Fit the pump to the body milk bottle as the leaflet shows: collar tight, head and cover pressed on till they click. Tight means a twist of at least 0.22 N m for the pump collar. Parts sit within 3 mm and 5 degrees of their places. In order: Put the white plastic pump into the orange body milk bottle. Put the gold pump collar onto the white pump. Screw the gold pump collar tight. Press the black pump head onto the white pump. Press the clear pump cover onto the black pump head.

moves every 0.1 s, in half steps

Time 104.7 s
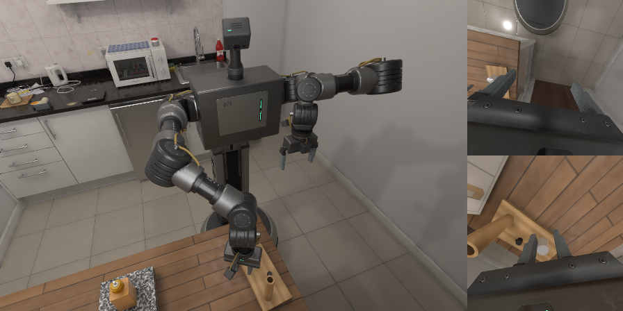C539 R506704345499600500401499515032e456603368 L557655423500600500595500533110e616576434

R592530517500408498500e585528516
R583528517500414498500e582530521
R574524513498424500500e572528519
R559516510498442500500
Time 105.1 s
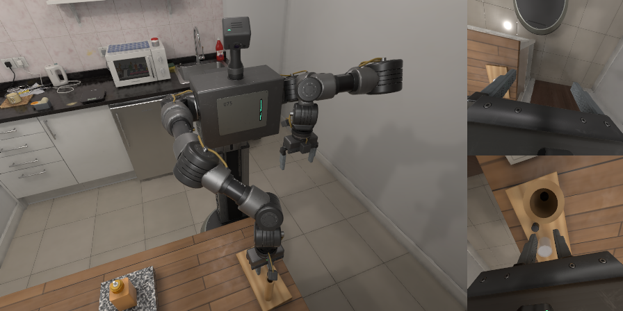C539 R521709348499600500407499463032e473608372 L557655423500600500595500533110e616576434

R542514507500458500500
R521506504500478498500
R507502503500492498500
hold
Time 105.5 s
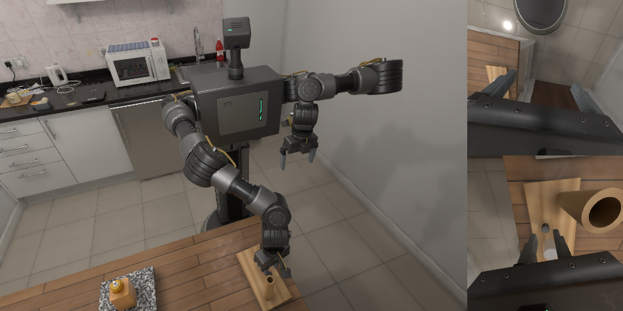C539 R527711349500600500416500446032e479610374 L557655423500600500595500533110e616576434

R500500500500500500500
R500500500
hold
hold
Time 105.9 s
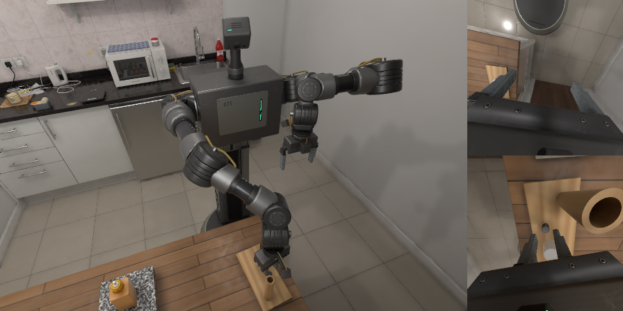C539 R527711349500600500416500446032e479610374 L557655423500600500595500533110e616576434

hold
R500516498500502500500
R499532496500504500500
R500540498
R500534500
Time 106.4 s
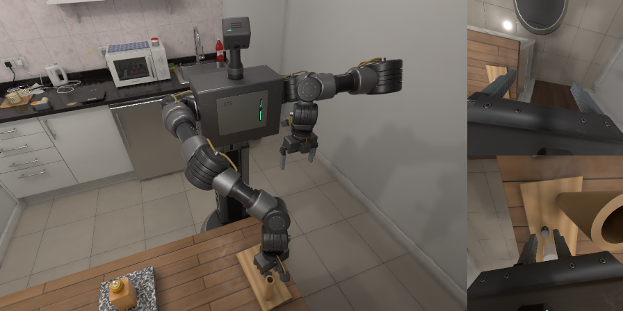C539 R527716348500600500415500447032e480614375 L557655423500600500595500533110e616576434

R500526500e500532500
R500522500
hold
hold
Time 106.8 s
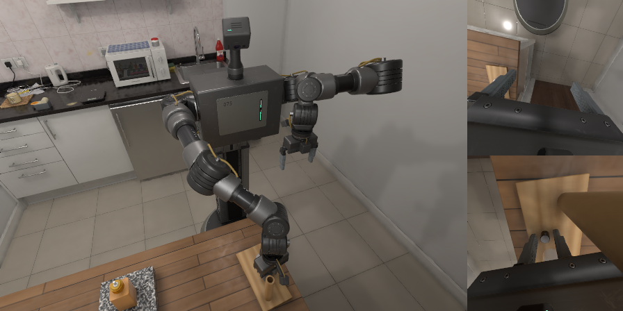C539 R527721348500600500415500447032e481619375 L557655423500600500595500533110e616576434

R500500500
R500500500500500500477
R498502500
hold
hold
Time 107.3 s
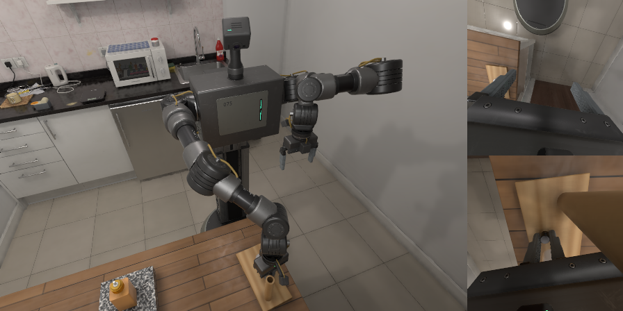C539 R527721348500600500415500447017e481620375 L557655423500600500595500533110e616576434

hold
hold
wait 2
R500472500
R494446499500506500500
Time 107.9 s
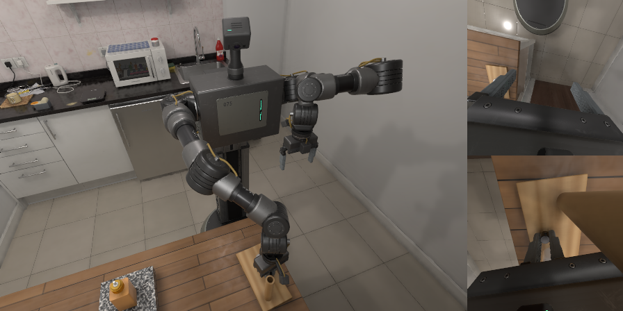C539 R527718348500600500415500448016e480618375 L557656423500600500595500533110e616576434

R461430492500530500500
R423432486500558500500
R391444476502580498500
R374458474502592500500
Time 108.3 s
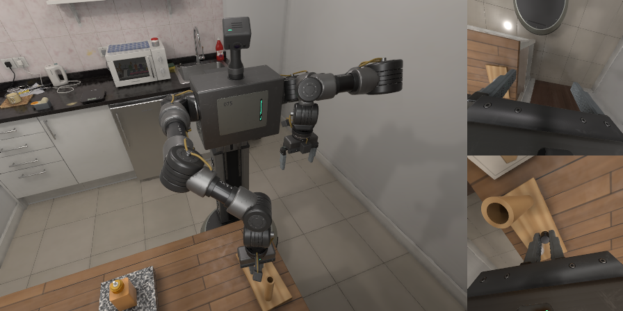C539 R511705345500600499401500488016e464609369 L557655423500600500595500533110e616576434

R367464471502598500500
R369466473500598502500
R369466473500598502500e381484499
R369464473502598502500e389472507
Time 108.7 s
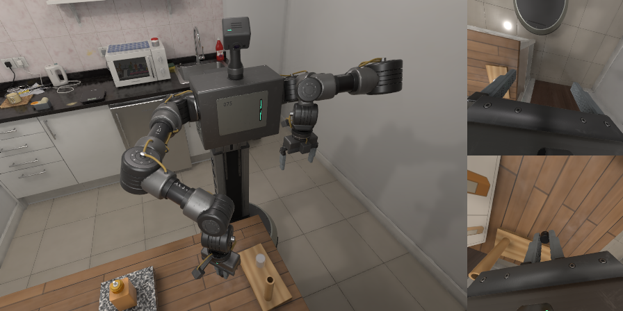C539 R484698339500600500416500554016e437607366 L557655423500600500595500533110e616576434

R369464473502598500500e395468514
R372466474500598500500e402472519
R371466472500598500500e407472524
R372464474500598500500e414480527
